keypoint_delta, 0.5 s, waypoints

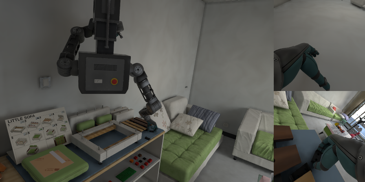R 228 839 1679, 0 100 -1, 100 0 -1, 40, tips 15 20 124, 24 74 125, 6 74 125, -10 40 61. L -248 -47 1783, -69 54 48, -40 27 -88, 96, tips 15 12 123, 21 -106 124, 4 -106 125, -13 -107 122. Base. Camera 864, 2 25 97, 100 -9 0

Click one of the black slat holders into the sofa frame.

R500488501515500498485500498t502526493i499486497m500487497r500501496 L500500500 B500500500
